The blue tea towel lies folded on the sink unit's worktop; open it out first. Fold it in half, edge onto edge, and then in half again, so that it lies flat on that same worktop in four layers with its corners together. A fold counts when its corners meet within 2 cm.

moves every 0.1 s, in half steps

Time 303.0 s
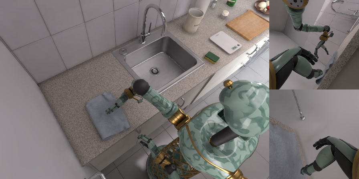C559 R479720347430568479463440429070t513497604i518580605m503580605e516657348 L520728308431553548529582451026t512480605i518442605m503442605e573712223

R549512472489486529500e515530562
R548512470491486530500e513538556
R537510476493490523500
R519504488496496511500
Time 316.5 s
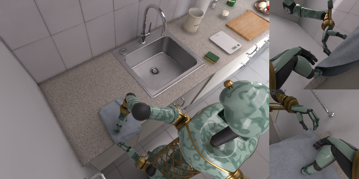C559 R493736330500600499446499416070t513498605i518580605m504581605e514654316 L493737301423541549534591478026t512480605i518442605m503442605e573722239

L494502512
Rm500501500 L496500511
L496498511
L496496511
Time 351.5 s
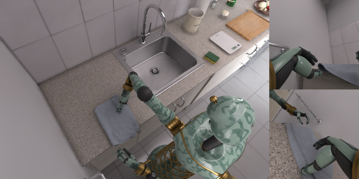C559 R493733358486595473455470416070t512498605i518581605m503581606e521672347 L495736295442525577563575523024t513479604i517442605m503443605e578749235

L534502501485496527500
Rt501499500 L534502501485496527500
L532502503484496528500
L530506512484496528500
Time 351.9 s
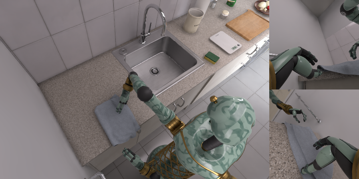C559 R493733358486595474455470416070t513498605i518581605m503581606e521672347 L502737296434522572545588515024t513479604i517442605m503443605e581750232

L529510521484496528500
Rt501499499 L530512525485496527500
L530512525484496525500
L528512523484496525500
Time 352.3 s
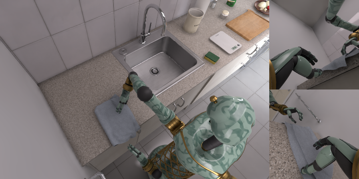C559 R493734358486595473455470416070t513498604i518581605m503581606e521672347 L507739301428516568526596505024t513479604i517442605m503443605e582751233

L528512523485496527500e504508515
R503502498 L528512523485496527500
Rt500499500 L527512522484496525500
L517506512489498516500
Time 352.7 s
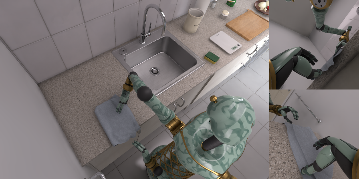C559 R493734358486595473455470416070t513498604i518581605m503581606e521672347 L513742306424509564507600494024t513479604i517442605m503443605e583753235

L507502502
R503504498 L503500500501500502500
hold
R503504500
L502500499
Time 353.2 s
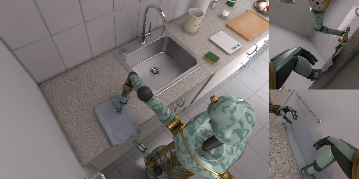C559 R493734358486595474455470416070t512498604i518581605m503581606e521672347 L513742306423508564506600494024t513479604i517442605m503443605e583753236

R503502500
R503492500t501499501 L500502503499500498500
R503476500 L496506511
R502472486502504499500 L495506514
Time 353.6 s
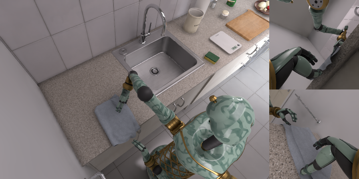C559 R492731358486595473455470416072t513497605i518581605m503581606e521671346 L512743307424509564507600494024t513479604i517442605m503443605e582753237

R499482463509510495500t500501500 L499504511
R497492447512514493500 L498502507
R494498444513514490500 L498500507
R493500445513514490500 L496500508
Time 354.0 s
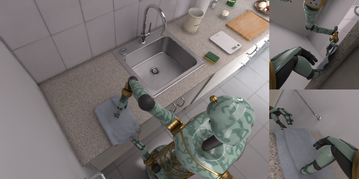C559 R491729347490598484445481419071t513498605i518581605m503581606e522667332 L510743309424509564507600494024t513479604i517442605m503443605e580752239

R494500447512516493500 L496500511
R497502447512518493500 L496498511
R500506444513520490500 L497496512
R503510442511522489500 L495496514
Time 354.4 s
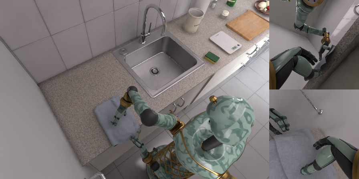C559 R490730337494600494434492425071t513498605i518581605m503581606e524666314 L509743311424509564507600494024t513479604i517442605m503443605e579752242

R502512440510522490500 L494498512
R503516455507516492500 L494496512
R502524480 L494492512
R503522498500502500500 L496492511
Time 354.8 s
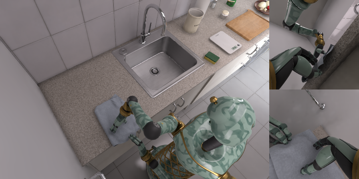C559 R490735327500600500426500433071t513498605i518581605m503581606e527669302 L507742314424509564507600494024t513479604i517442605m503443605e577751245

hold
hold
R503498498
hold
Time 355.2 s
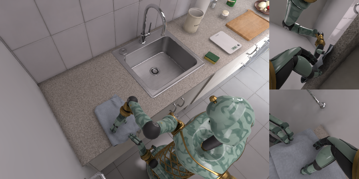C559 R490735328500600500425499433071t513498605i518581605m503581606e527669302 L507742315424509564507600494024t513479604i517442605m503443605e577750245

hold
L503500500
L501500502
hold
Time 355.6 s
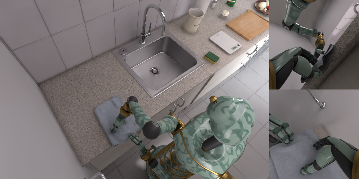C559 R490735328500600500425499433071t513498605i518581605m503581606e527670302 L506742315424509564507600494024t513479604i517442605m503443605e576750246

hold
L504500499
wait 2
R503506500
R503512500
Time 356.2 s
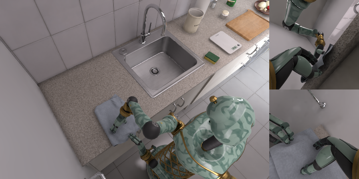C559 R490736328499600499425499433071t513498605i518581605m503581605e526670302 L506742315424509564507600494024t513479604i517442605m503443605e576750246

R503510500
R503508500m501500500
Rt500501500m501499500
R503506500
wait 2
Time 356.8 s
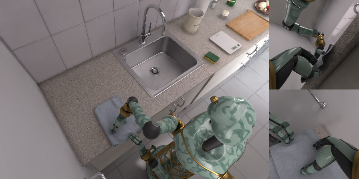C559 R490736328499600500425499433071t513497605i518581605m503581605e526670302 L506742315424509564507600494024t513479604i517442605m503443605e576750246

L505498504
R503504500 L509494508502502499500
Rt500501499 L508490507
Ri499499500 L504486502
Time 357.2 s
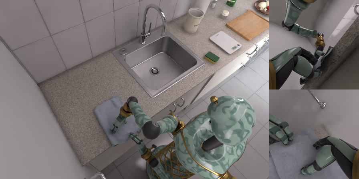C559 R490736328499600499425499433071t513497604i518581605m503581605e526670302 L507741316424509565508600495024t513479604i517442605m503443605e577750246

Rt499502500m501499501 L504484499
L503482498
L502482499
Rm501498501 L503482500e501502502
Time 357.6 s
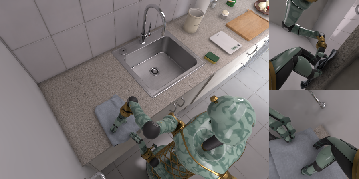C559 R490736328499600499425499433070t513498604i517580605m504581605e526670302 L507737316424509565508600495024t513479604i517442605m503443605e576750245

Ri501500500 L503482500e503504500
L503484500
L503488500
hold
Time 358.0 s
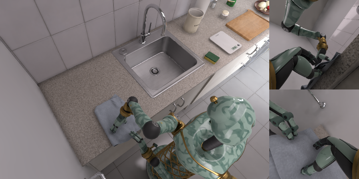C559 R490736328499600499425499434070t513498604i518580605m504581605e526670302 L507734316424509565508600494024t513479604i517442605m503443605e577751245

hold
hold
Rt499502501 L502496499496502498500
L500490497494504495500
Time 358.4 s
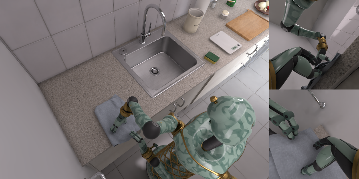C559 R490736328499600499425499434070t513498605i518580605m504581605e526670302 L507733316425511565509599493024t513479604i517442605m503443605e577751245

Rm500498500 L500488497492506493500
L502490499494506495500
L500492503
Rm500499500 L498496507499500498500
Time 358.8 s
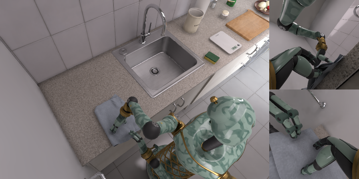C559 R490736328499600499425499434070t512498605i518580605m503580605e526670302 L507732316427516567511599489024t513479604i517442605m503443605e576749243

Rt500502500 L497498510
L498500507
L499500506
L499500506
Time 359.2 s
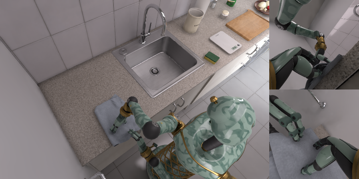C559 R490736328499600499425499434070t513498605i518580605m503581605e526670302 L506732318427517567512599488024t513479604i517442605m503443605e575749244

Rt500502500
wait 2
Ri499501500 L503498500t500495500i500504500m500505500
L506498501
L507498499t500495500i500504500m500505500
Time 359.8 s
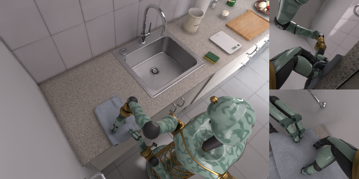C559 R490736328499600499425499433070t513498604i517581605m503581605e526670302 L506732318427517567512599488018t513476604i517445605m503446605e575749245

Rm500498501 L507498499t500496500i500505500m500505500
Lt500496500m500505500
Lt500496500i500505500m500505500
Lt500496500i500505500
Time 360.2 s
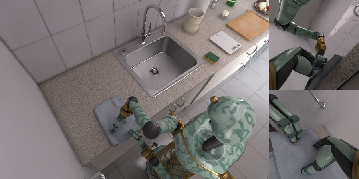C559 R490736328499600499425499433070t513498604i517581605m503581605e526670302 L506731318427517567512599488008t513472604i517450605m503452606e575749245

Ri501499500m501498501 Lt500499500i500501500m500501500
Lt500495499i500503499m500503499
Lt500499500i500501500m500501500
Lt500495499i500504499m500502499
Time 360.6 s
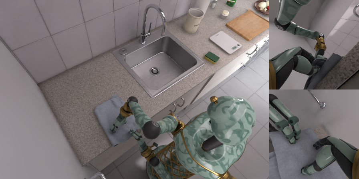C559 R490736328499600499425499433070t513498604i518580605m504581606e526670302 L506731318427517567512599488002t513468604i517453605m503454605e575749245

Lt500500501i500500501m500499500
Rm500498500 Lt500497499i500501499m500502499
Lt501493497i500504498m500503499
Rt500501500 Lt501493497
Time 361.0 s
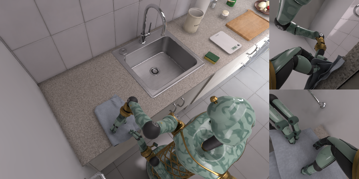C559 R490736328499600499425499434069t513498604i518580605m504581605e526670302 L506731318427517567512599488000t513467604i518454605m503456604e575749245

Lt500495499
Lt500492498i500505499m501503500
Lm501503499
hold
Lt500494498i499504499m500502499
Ri500501500 Lt500495499i499503499
R503496500t500502501 Lt500496499i499502499m500501500
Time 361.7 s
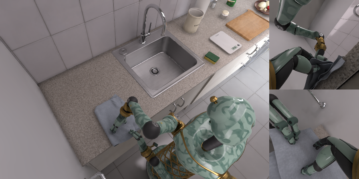C559 R490736328499600499425499433070t513498604i518580605m504581605e526670302 L506731318427517567512599488000t513467604i518455605m504456605e575749245

R505486506502498499500 Lt500497499
R507478512502496499500t500501500m500499500
R509474518500498497500t500499500m500501500 Lt500498500i500502500
R512476529500496497500 Li500501500
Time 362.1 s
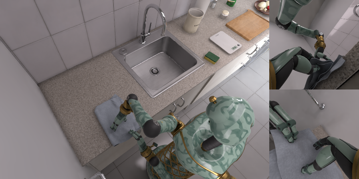C559 R490732330501600500426500432068t513499605i518581605m504579605e527668304 L506731318427517567512599488000t513467604i517454605m504456605e576749245

R516484543502490499500 Lt500499500
R520492555500486500500m500501500 Lt500498499
R522496564500484500500
R524500570501482502500
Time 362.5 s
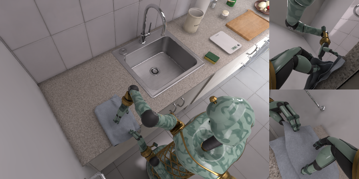C559 R493730340501600500432501427070t513498605i518581605m504580605e524666315 L506731318427517567512599488000t513467605i517454605m504456605e575749245

R527502573501482502500
R528500572502482499500
R528500572502482499500
R525502572501484502500
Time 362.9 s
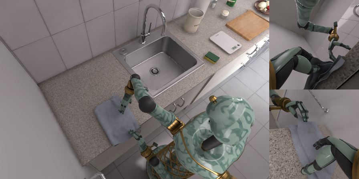C559 R499730358501600500444500417070t513498605i518581605m504580605e522666332 L506731319427517567512599488000t513467605i517455605m504456605e576749244

R522504564501484502500
R522506554502484499500
R515510539
R511516524
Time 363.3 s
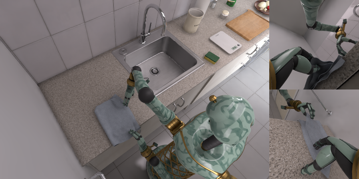C559 R503732370501600500453500412070t513498605i518581605m504580605e522669344 L506731319427517567512599488000t513467605i517455605m504456605e576749244

R508520514
R505518506
R504510502
hold
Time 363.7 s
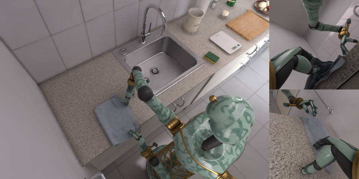C559 R503735373501600500453501412070t513498605i518581605m504580605e522671346 L506731318427517567512599488000t513467605i517455605m504456605e576749244

R503500498
hold
hold
R502504499
R502508499
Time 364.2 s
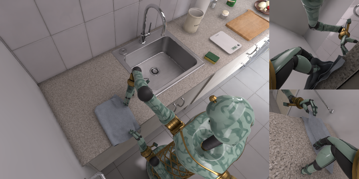C559 R503736372501600501453501412070t513498605i518581605m504580605e521671346 L506731318427517567512599488000t513467605i517455605m504456605e576749244

R502508499
R502506499
hold
hold
hold
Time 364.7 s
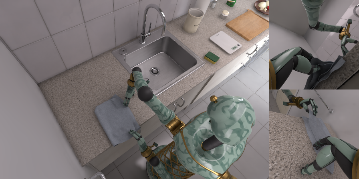C559 R503737372501600500453500412070t513498605i518581605m504580605e521672346 L506731318427517567512599488000t513467605i517455605m504456605e575749244

Rm500501500 Lt500496499i500503499m500502499
Lt501493498i500505499m500503499
Lt501492498
Rm499502501 Lm500503499
R503504500i500499500 Li500505498
Lt501492497m500503499e489488496
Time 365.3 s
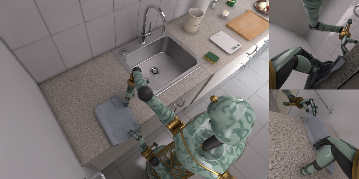C559 R503737372501600500453500412070t513498605i518581605m504580605e521672346 L506731318427517567512599488000t513467605i518455606m504457605e575749244

Le480476488
R502506499 L503500500e476470486
Le476466488
R502504499m500502501 L504500502e481472492
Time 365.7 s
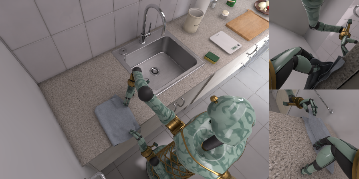C559 R503737372500600500453500412069t513498605i518580605m503580605e521672347 L507731319427517567512599489000t513467605i518456605m504458605e571743241

L509500508498500497500
L514500512495500494500
L517500512495500494500
L518500514495500496500
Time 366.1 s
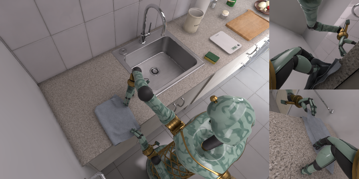C559 R503737372500600500453500412069t513498605i518580605m503580605e521672346 L509732321428521566516598486000t513467605i518456605m504458605e571743241

R503502500m500503501 L517500515495500496500
L514498512496500495500
R502504499
hold
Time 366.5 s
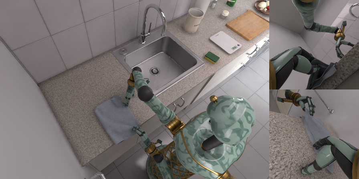C559 R503736372500600500453500412070t513498605i518580605m504581605e521672346 L511732323429525565518597483000t513467605i518456605m504458605e572745242

hold
R502502499
hold
L508500504499500498500
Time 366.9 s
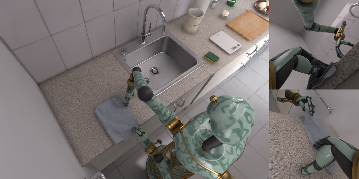C559 R503736372501600500453500412070t513498605i518580605m504581606e521672346 L511732323429525565518597483000t513467605i518456605m504458605e572745242

R504504499 L516500511495500496500
Rm499501500 L520500512495500496500
L521502514495502496500e503506508
R502502499 L519504511
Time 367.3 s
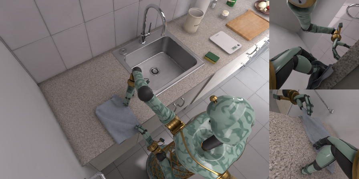C559 R503736372501600500453500412070t513498605i518580605m503582605e521672346 L515732326430530565521596479000t513467605i518456605m504458605e573746242

L513504507499500498500
L508504504
L506502501
Rm501500500
hold
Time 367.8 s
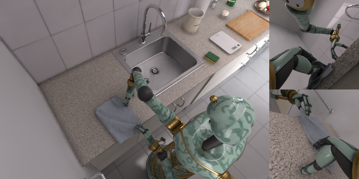C559 R503736372501600500453501412070t513498605i518580605m503581605e521672346 L516733327430530565522595479000t513467605i518456605m504458605e573746243

R503504500
Rm500499500
R504502499m500499501
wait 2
L507498512
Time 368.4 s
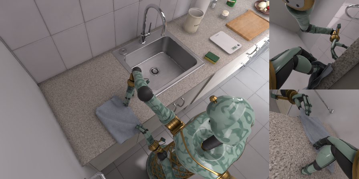C559 R503736372501600500453500412070t513498605i518580605m503581605e521672346 L516733327430530564522595479000t513467605i518456605m504458605e573746243

L512496521
Rm500499500 L512498519
L511500514
L509500511
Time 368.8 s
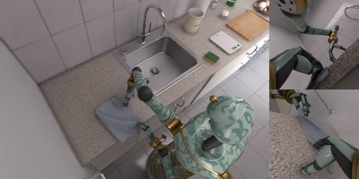C559 R503736372501600500453500412070t513498605i518580605m503581605e521672346 L518733331430530564522595479000t513467605i518456605m504458605e573746246

Rm501498500 L509500508
R503500500
L505500504500500500500
R504502499
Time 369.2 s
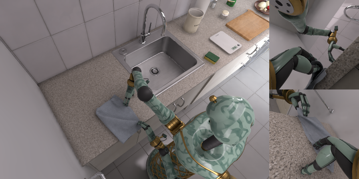C559 R503736372501600500453501412070t513498605i518580605m504580605e521672346 L518733332430530564522595479000t513467605i518456605m504458605e572747247

Rm500499501
R504498499
R503488498m500499501
R505478494
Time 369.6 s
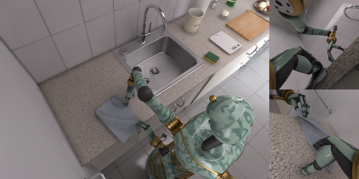C559 R503735372501600500453501412069t513498605i518580605m504580606e521671346 L518733332430530564522595479000t513467605i518456605m504458605e572747247

R509474485m500501500 L503498498
R512476476m500501499
R514482459
R519488442
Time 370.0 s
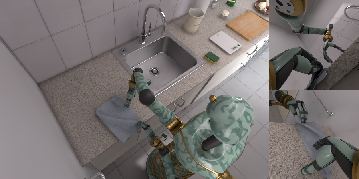C559 R505731367501600501453501412069t513498605i518580605m504580605e523668339 L518733332430530564522595479000t513467605i518456605m504458605e572747247

R520492428498498501500
R520494421
R521498423
R520504431
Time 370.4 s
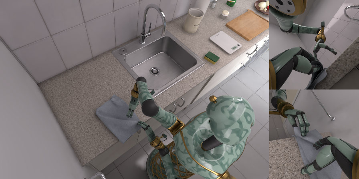C559 R509730348500600501453501412070t513498605i518580605m504580605e525664324 L518733332430530564522595479000t513467605i518456605m504458605e572747247

R517510446
R512518460
R507522477
R506522488
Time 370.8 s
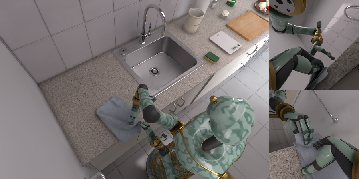C559 R511734341500600500454501411069t513498605i518580605m504580605e526664317 L518733332430530564522595479000t513467605i518456605m504458605e572746247

R506514495
hold
R504500499
hold
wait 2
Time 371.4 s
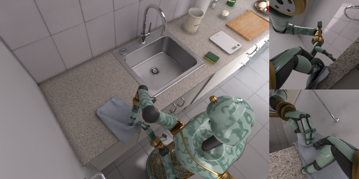C559 R511735341500600500454500411069t513498605i518580605m504580605e526664317 L518733332430530564522595479000t513467605i518456605m504458605e572746247

R502504499
R502508499
R503508500
R503506500i500501500
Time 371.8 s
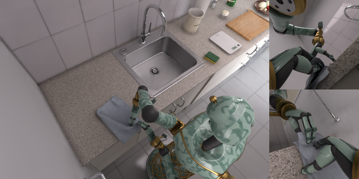C559 R511736341500600500454500411070t513498605i518580605m504581605e525665318 L518733332430530564522595479000t513467605i518456605m504458605e572746247

hold
R503502500
hold
Rm499500501
Ri499501500
Rm499499501
hold
Ri500501500
Lt500494498i499503499m500501499
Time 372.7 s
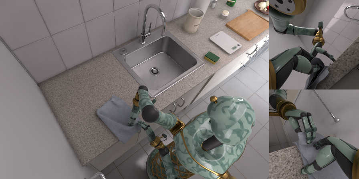C559 R511736341500600500454500411070t513498605i517581605m503581605e525665318 L518733332430530564522595479000t513467605i518456605m504458605e572746247

R503504500 Lt500498499i499499499m500497499
Lt500501500i500497500m500495500
Ri501501500m500499501 Lt500502500i500497500m500495500
Li500497500m500496500
